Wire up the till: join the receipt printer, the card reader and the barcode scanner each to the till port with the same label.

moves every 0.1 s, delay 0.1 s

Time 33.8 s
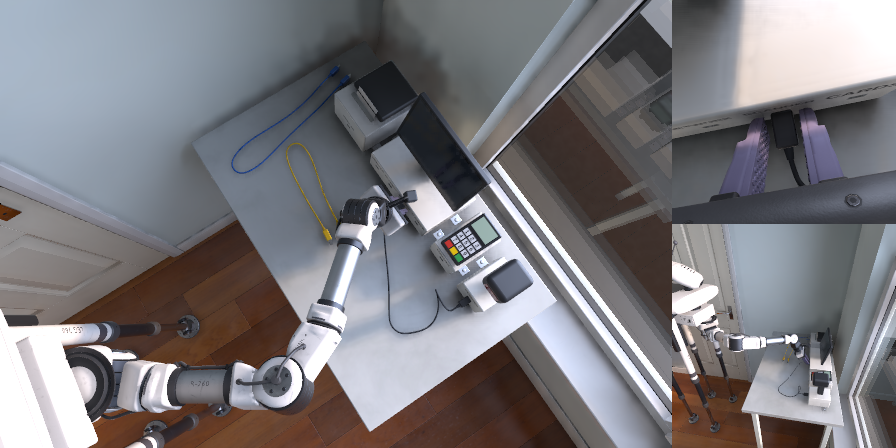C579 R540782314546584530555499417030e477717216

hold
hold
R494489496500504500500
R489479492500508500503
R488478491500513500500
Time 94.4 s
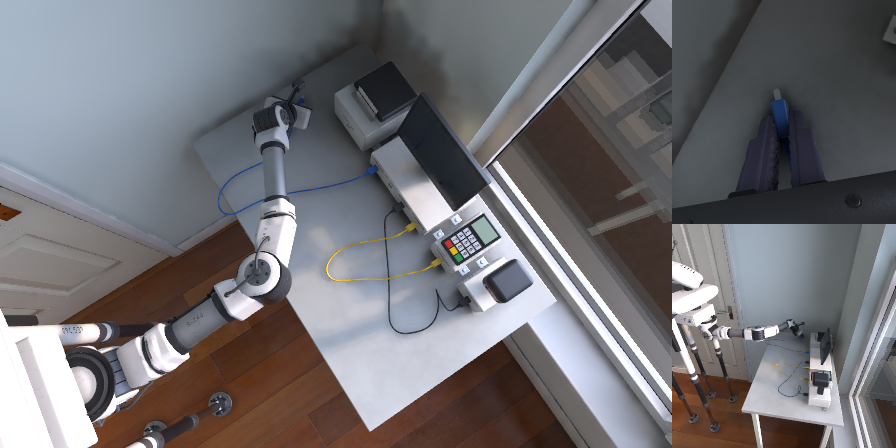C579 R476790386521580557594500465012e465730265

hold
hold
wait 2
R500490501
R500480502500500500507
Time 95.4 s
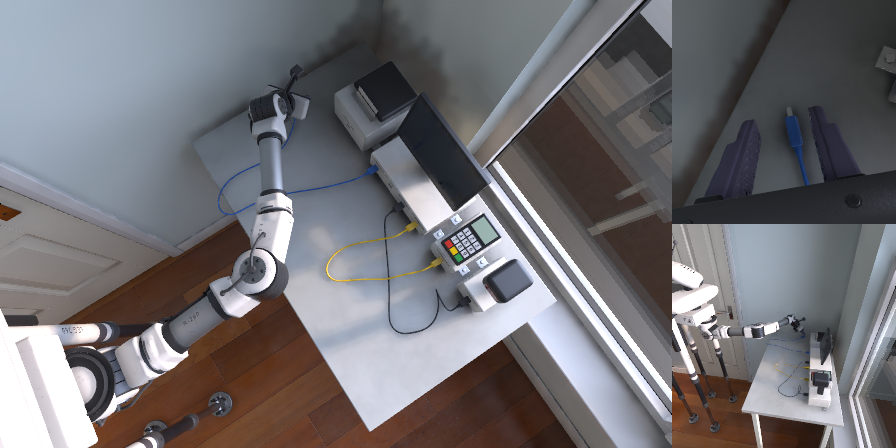C579 R476780389521580557594500465047e463726266

R498500507
hold
R501500500
hold
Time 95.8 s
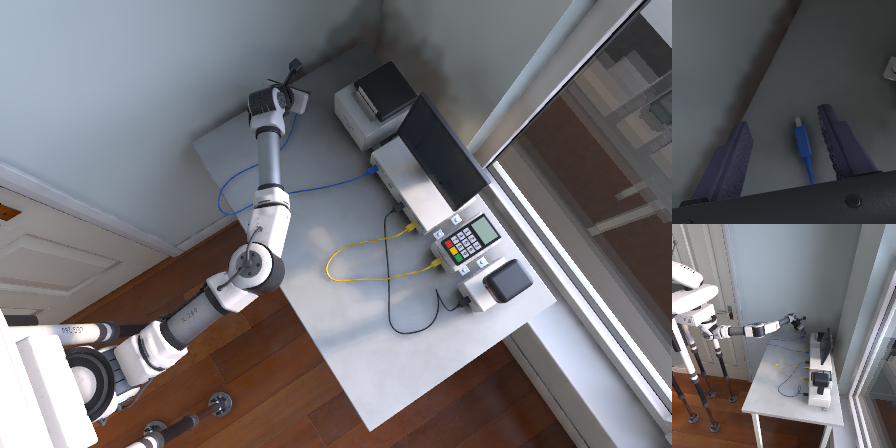C579 R475779391521580557594500465053e462726269

R500501500500500501466
R502504498501500504500
R504506495503499508500
R505508493504499510500
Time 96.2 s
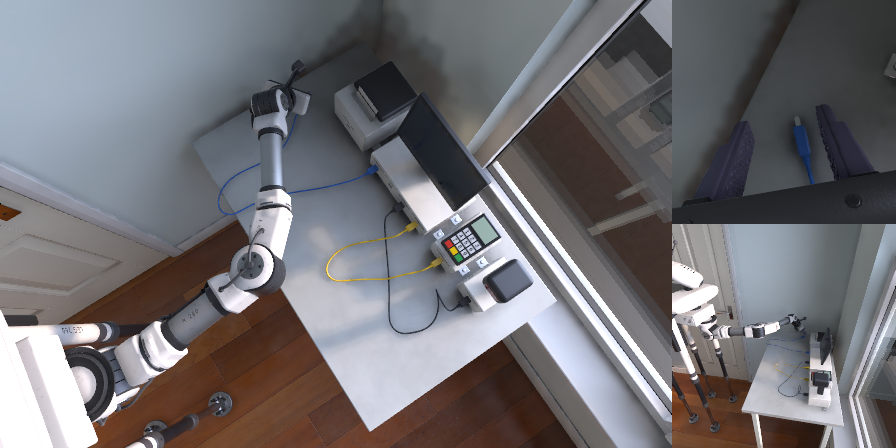C579 R475780391519580557594503466050e462727268

R505508494504499510500
R505509494504499510500
R504509494503499511500
R504508494503499510500
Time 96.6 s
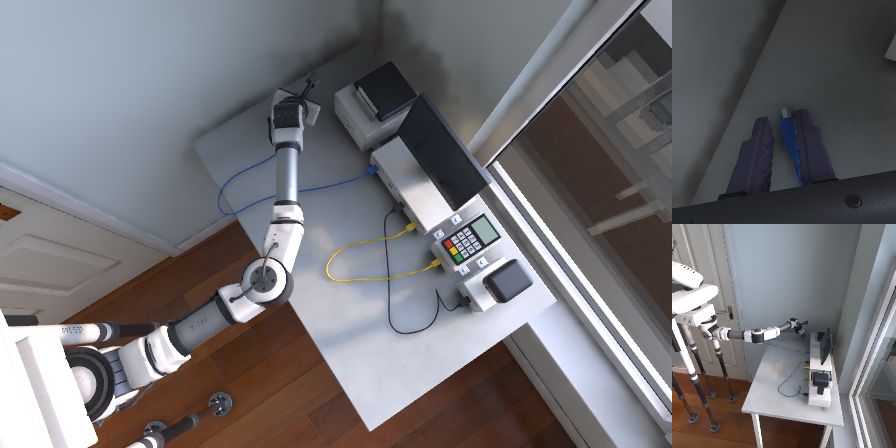C579 R478784388504578563592521468019e466733263

R503507495503499508500
R502506497502500505500
R500505499
R500505500
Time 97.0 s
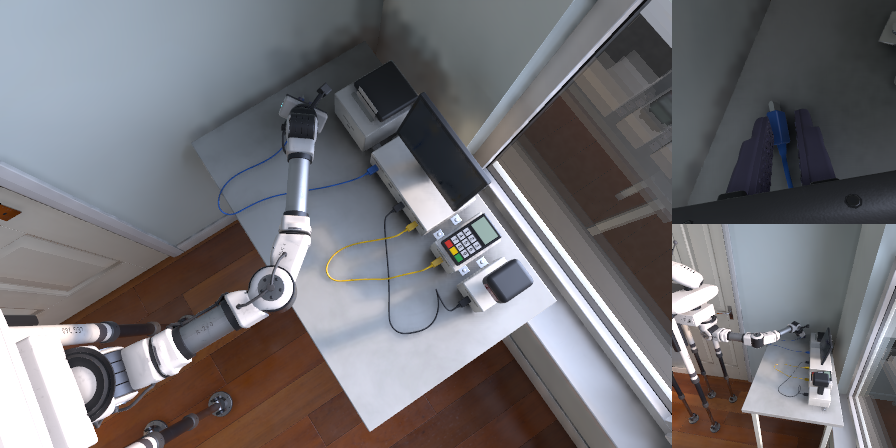C579 R479786386496576565590531469019e468739260

R500504500
R500505500
hold
hold
R498503501
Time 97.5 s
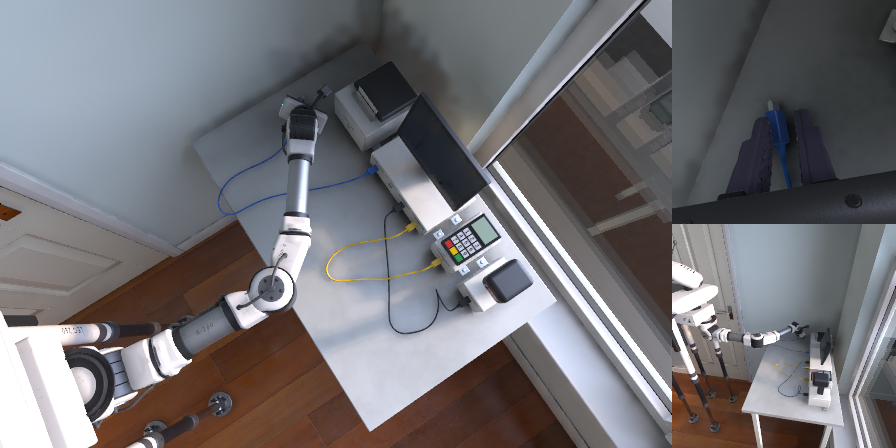C579 R479787386496575566590532470019e468740259

R497502501
R495502502
R495503502
R495504502
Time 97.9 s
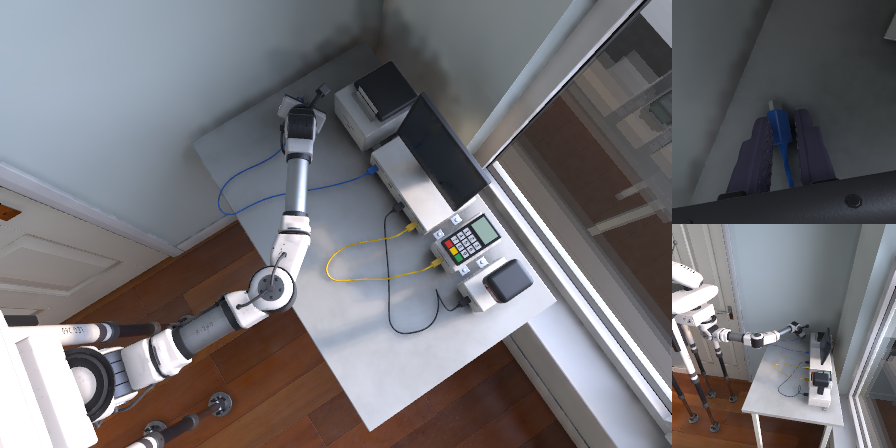C579 R478786387496575566590531470019e468739260

R496504501
R497504501
R499504500
R500505500
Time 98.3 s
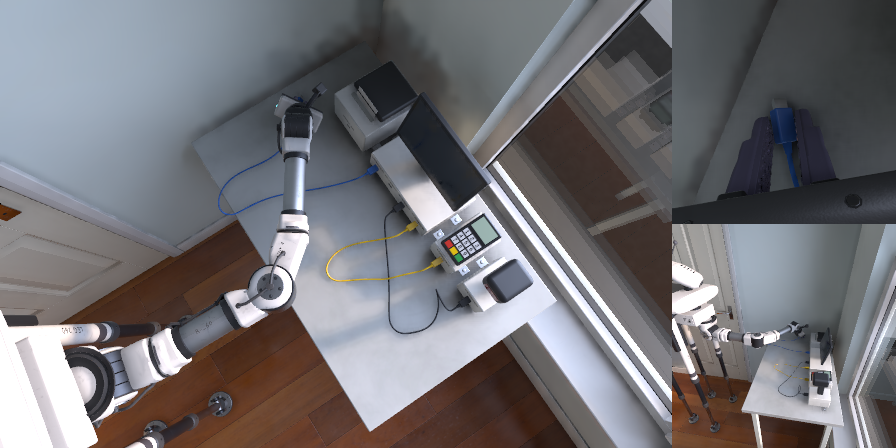C579 R476787387496575566590532470019e468739260

R500505500499500499496
R500504500
hold
R500499500500500500500
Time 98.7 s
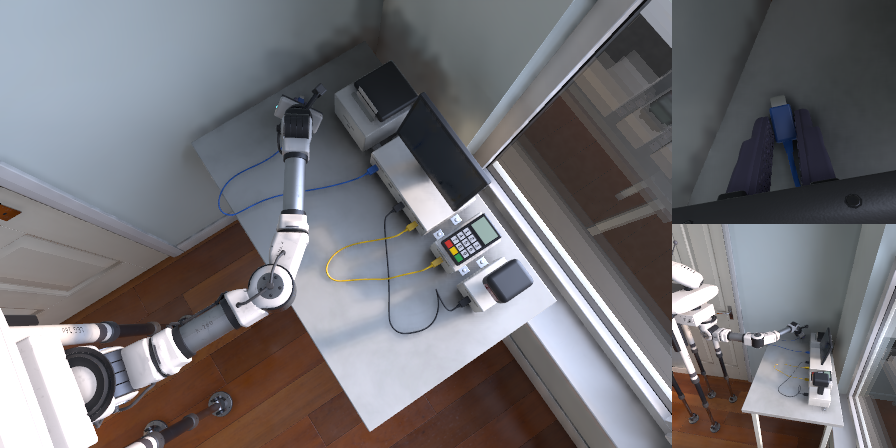C579 R476789387496576565590531469019e468740260

R500500500500500499500
R500502500497500492500
R499503501495500484500
R498504501494500481500
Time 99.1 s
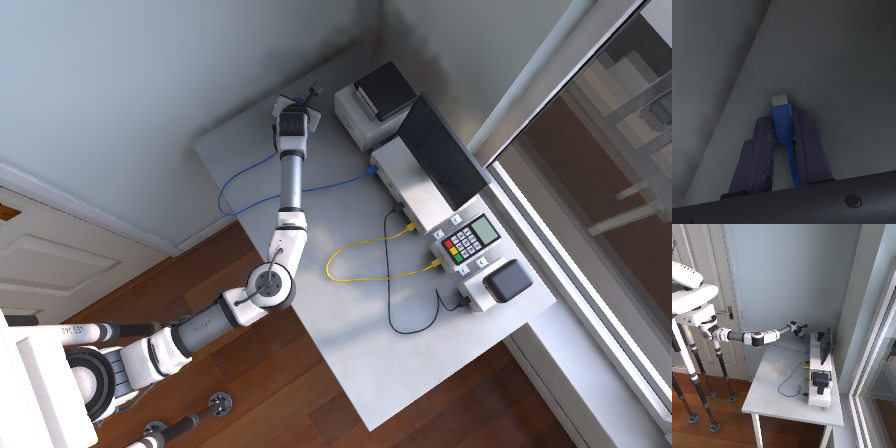C579 R476789387503578563592522469017e467738261

R498506501494500482500
R499506500495500489500
R499506500498500496492
R499505500499500500492
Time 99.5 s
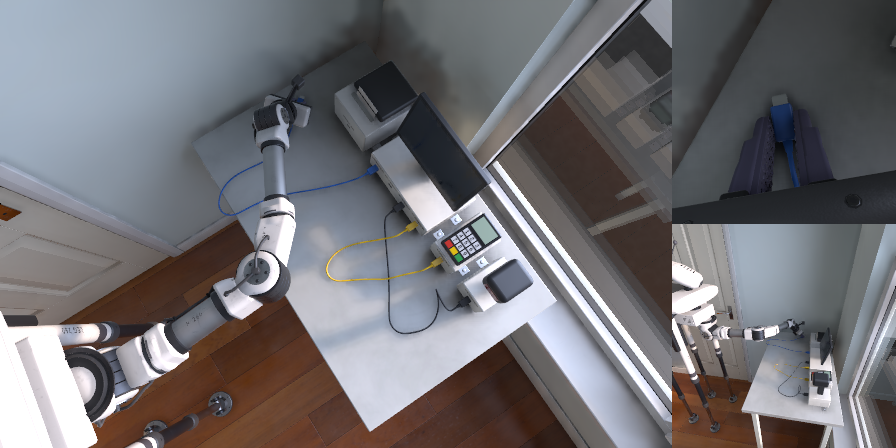C579 R475790388520579557595500468017e464730266

R499503500499500501492
hold
hold
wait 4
R501489497500502501500
